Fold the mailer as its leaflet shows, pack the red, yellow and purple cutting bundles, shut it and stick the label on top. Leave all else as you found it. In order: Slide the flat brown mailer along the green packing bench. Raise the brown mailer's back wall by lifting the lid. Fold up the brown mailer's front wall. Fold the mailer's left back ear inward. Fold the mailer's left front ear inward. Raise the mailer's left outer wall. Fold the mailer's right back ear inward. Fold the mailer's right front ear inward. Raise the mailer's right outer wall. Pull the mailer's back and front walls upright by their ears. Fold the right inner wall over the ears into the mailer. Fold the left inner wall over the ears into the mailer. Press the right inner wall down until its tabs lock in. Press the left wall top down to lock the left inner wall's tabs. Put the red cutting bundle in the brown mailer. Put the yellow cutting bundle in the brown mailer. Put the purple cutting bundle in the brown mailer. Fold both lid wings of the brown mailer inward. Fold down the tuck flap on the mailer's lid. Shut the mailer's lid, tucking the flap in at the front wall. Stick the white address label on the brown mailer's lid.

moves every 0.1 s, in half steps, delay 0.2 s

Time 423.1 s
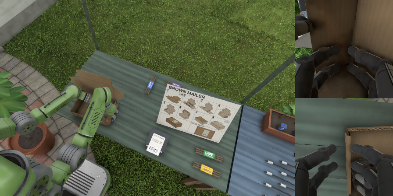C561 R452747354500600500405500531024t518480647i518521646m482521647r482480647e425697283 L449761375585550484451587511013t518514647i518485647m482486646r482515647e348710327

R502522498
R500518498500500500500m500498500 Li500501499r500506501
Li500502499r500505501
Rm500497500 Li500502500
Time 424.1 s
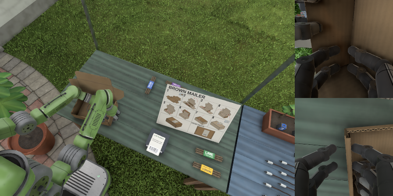C561 R453750354500600500404500530024t518480647i518520647m482521647r482480647e425699282 L449761374585550483451587510013t518514647i518486647m482486646r482514647e348710327

R494482501500492500500
R492470503500488500500 Lr500505501
R498464502
R506470501500496500500m500501500
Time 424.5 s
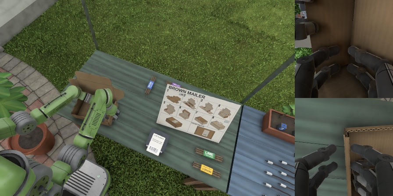C561 R453747354500600500403500525024t518480647i518520647m482518646r482480647e425698283 L449761374585550484451587510013t518514647i518486647m482486646r482514647e348710327

R514484497m500503500
R515500495
R509514495
R502520498 Lr500505501
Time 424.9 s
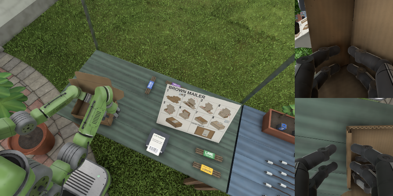C561 R455743354500600500403500523024t518480647i518520647m482519646r482480647e426696284 L449761374585550484451587510013t518514647i518486647m482486646r482514647e348710327

R500522500
R498522500
R498526496 Lr500504501
R500530496i500503501m500502501
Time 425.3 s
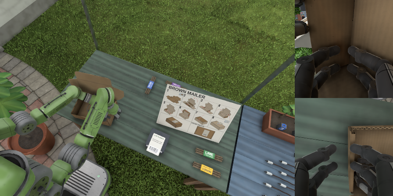C561 R455746354500600501403500523021t518480647i518518645m482519645r482480647e426697284 L448761374585550484451587511013t518514647i518486647m482486646r482515647e348710327

Ri500505502m500503502
Ri500506503m500504503
Ri500507504m500505504
hold
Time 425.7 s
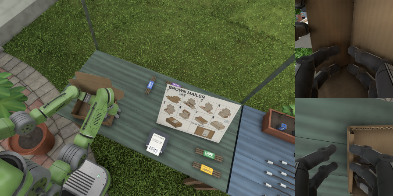C561 R455747354500600502403499523020t518480647i518516644m482517644r482480647e426698284 L448761374585550484451587511013t518514647i518486647m482486646r482514647e348710327

R500528496i500508505m500505504
Ri500508505m500505504 Lr500503501
Ri500509505m500506505
Ri500510505
R500528496m500507504 L496496504500498500500
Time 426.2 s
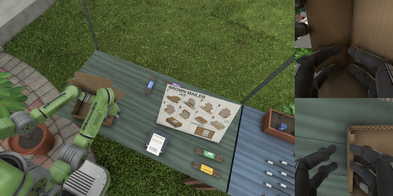C561 R455746354500600502403499523021t518480647i518517645m482518645r482480647e426698284 L448761374585550484451587511013t518514647i518486647m482486646r482515647e348710327

R500524496i500511505 L479480508500488500500
R500520496m500508504 L462458514500482502500
R500514496i500511504 L444444514499490508500r500499499
R500512496 L432438511502500516500t500501500i500499500m500499500
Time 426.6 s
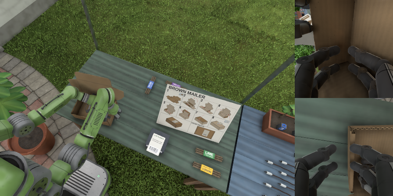C561 R456746354499600502403499523023t518480647i518519647m482520647r482480647e426697284 L443757375585551490450586507012t518514647i518486647m482486646r482517648e344712322

Ri500510503 L421444504507508533500
Ri500509502m500505501 L414452497509512549500t500502500i500498500m500498500r500501500
Rm500504501 L412458495508512557500i500498500m500498500
L410462497510512559500t500503500i500497500m500497500r500502500
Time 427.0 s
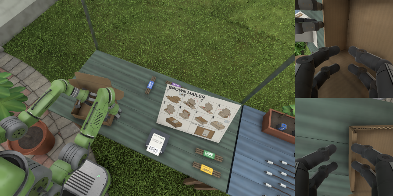C561 R456746354500600501403499523025t518480647i518521648m482522648r482480647e427697284 L427746376572569490432573512015t518515647i518485647m482485646r482516647e339708319

Rm500503501 L408470496512510562500r500502500
Ri500508501m500502500 L406478496512506562500t500503500i500497500m500497500r500503500
L406486496511504564500
Ri500507501 L410498497512502560500m500498500r500502500
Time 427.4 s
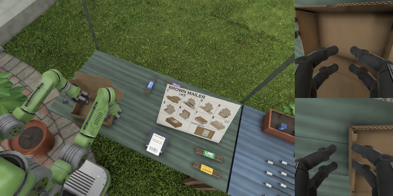C561 R456746354500600501403499523025t518480647i518521647m482522648r482480647e426697284 L406740375536593493410537521021t518519647i518482647m482482646r482518647e340701319

Rm500501501 L424514496511502549500
Rm500501501 L446522494506500535500
L472516495502500518500
Rm500500501
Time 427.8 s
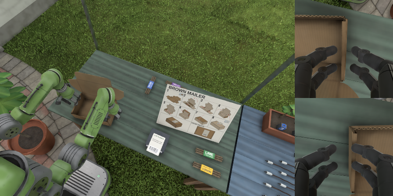C561 R456746354500600501403499523025t518480647i518521647m482522647r482480647e426697284 L390742375503600500403503523023t518520647i518481647m482480646r482520647e341698317

hold
Ri500506502
Rm500500501 L500500500
Rm500499501
L500502500
Rm500499500
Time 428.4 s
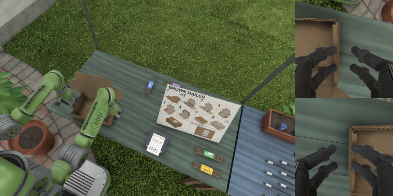C561 R456746354500600501403500523024t518480647i518521647m482521647r482480647e426697284 L388743375500600500403500523023t518520647i518481647m482480646r482520647e341698317

Ri500506502
Rm500499500 L500500500
Rm500498500
hold
L498508498
L496518498
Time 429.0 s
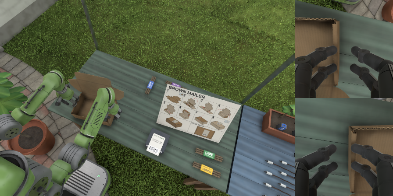C561 R456746354500600501403499523024t518480647i518520646m482521647r482480647e426697284 L389743375500600500403500523023t518520647i518481647m482480646r482520647e341698317

L496524500
L500524500
Rm500499501 L498524500i500499500
L498530500i500497501
